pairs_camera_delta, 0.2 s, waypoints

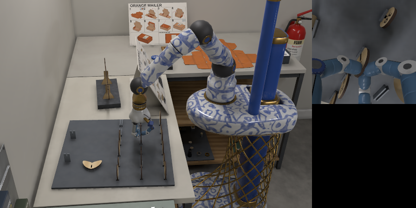R -71 138 1615, -1 84 54, -100 2 -5, 1, tips 0 -11 132, 5 4 131, -6 5 131. Base. Camera 1030, 1 -85 -53

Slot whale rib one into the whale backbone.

position x=+1 y=-19 z=-11 rotation rx=+0.0 ry=+0.1 rz=+0.0 grip=+14 thumb thumb_x=+0 thumb_y=+19 thumb_z=-16 index index_x=-23 index_y=-14 index_z=-26 middle middle_x=+23 middle_y=-14 middle_z=-26 | base forward=+0 left=+0 turn_left=+0.0
